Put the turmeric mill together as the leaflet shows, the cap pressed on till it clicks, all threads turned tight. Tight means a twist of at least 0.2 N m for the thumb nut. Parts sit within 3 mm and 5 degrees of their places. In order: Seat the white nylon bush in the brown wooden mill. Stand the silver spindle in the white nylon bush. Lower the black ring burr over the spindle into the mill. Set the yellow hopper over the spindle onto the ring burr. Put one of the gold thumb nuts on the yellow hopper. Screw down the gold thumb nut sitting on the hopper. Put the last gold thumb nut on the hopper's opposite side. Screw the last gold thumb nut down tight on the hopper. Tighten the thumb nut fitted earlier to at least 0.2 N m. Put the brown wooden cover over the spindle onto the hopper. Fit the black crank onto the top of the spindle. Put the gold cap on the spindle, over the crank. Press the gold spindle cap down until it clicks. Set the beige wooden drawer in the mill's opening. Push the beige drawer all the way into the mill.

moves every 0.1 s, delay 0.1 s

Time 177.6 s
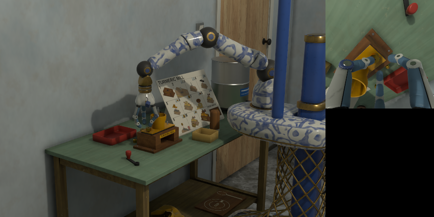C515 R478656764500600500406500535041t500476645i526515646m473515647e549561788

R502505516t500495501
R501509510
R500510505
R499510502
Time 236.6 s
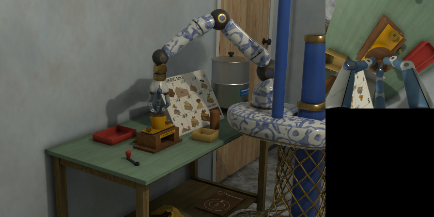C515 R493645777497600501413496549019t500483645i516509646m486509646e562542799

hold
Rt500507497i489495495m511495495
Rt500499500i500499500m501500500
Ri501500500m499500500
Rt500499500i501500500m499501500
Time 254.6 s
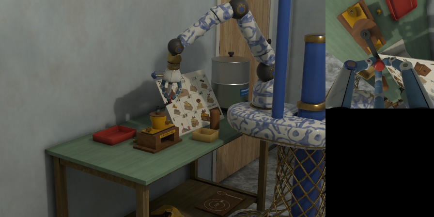C515 R506631788490597523516479596018t500482646i513509646m483506645e581529786

hold
Rt499525485i477480482m533485475
hold
hold
Rt499525485i478479482m534486475
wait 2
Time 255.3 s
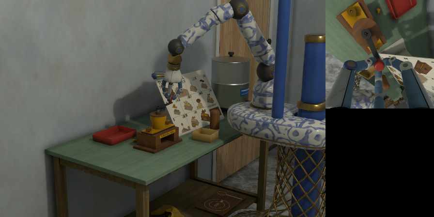C515 R506631787490597524517478596018t500482646i513509646m483506645e581529785

R500500500497497500500
R500500500494494500500
R501500501491491501500t499525485i478478482m534486475
R501499501489489502500
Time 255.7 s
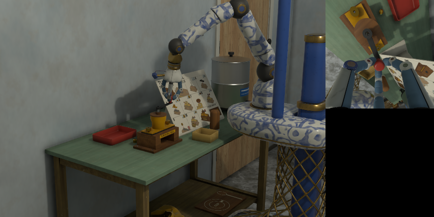C515 R507631787489598518512483598018t500482646i513509646m483505645e582528787

R500499501490490502500
R499499501493493502500t499526485i479476482m535489476
R500499500496496502500
R500499499498498501500t499526485i479475481m535490476
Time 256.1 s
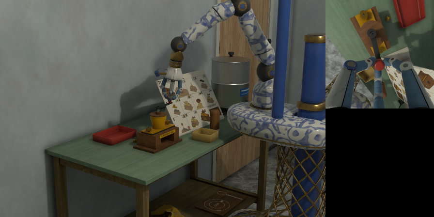C515 R506631788484599505501495600018t500482646i513510646m483504645e585526793

Rt499525485i479474481
Rt499525484m535490476
Rt499525484m535491476
Rt499526484i479473480
Rt499525485
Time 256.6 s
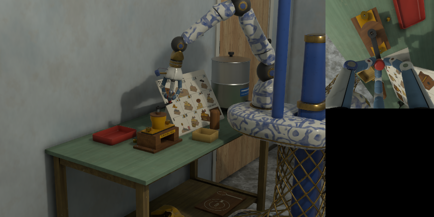C515 R506631788484599504500496600018t500483646i513510646m484505645e585526793

Rt499525485i479472480m535491476
Rt499525485
R501499498499502500500t498525485i480472480m535492477
R502499497499505500500t498525485
R502499496499509499500t498525484i479472479
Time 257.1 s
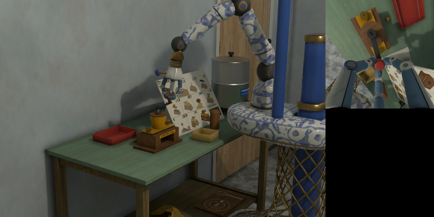C515 R507631788484599505503496600018t500483646i514509646m485506645e585526793

R503500496498513499500t498525485m534492477
R503500495498514499500t498525485
R503500495499514499500t498525485m533491478
R503500494499515499500t498525484i475474478
